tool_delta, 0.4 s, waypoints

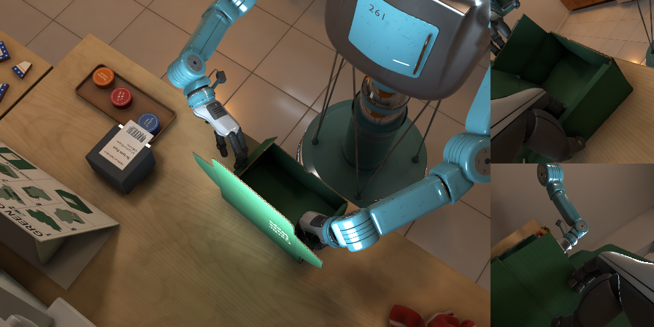R -59 1256 595, 13 83 -54, 58 -50 -64, 49, tips 15 14 124, 21 77 125, 4 79 125. L 127 1350 418, -1 97 -22, 73 -15 -67, 6, tips 15 -38 123, 21 -59 124, 4 -58 124. Base. Camera 1382, -2 91 42, 100 2 0

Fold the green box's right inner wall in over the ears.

R509524531524508486502t500500500i500502500m500500500 L500500500500500500494t500491498i499504499m500504499 B500500500
